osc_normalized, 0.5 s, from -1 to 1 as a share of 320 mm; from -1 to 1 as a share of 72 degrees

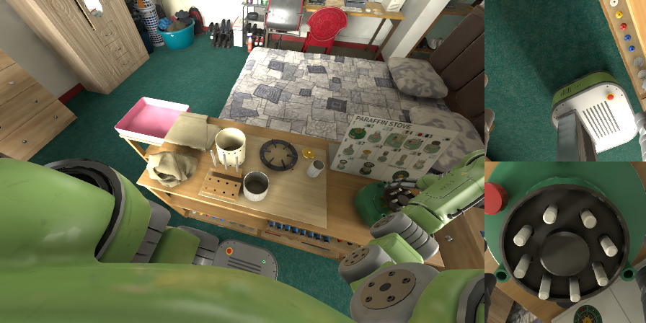R 476 -558 161, 0 0 -100, 64 77 0, 126, tips 18 -74 147, 18 74 146, -18 74 147, -18 -74 146. L 84 527 50, 0 0 -100, 87 -50 0, 126, tips 18 74 147, 18 -74 147, -18 -74 147, -18 74 147. Base. Camera 99 17 781, 51 14 -85, 26 -97 0

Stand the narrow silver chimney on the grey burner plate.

[0.073, 0.192, 0.115, -0.001, -0.001, 0.026, -0.57, -0.001, 0.050, 0.001, 0.000, -0.063, 0.001, 0.000, -0.056, 0.001, 0.000, 0.063, 0.001, 0.000, 0.000, 0.000, 0.000, 0.000, 0.000, -1.00, 0.000, 0.000, 0.000, 0.000, 0.000, 0.000, 0.000, 0.000, 0.000, 0.000, 0.000, 0.000, 0.000, 0.000, 0.000]
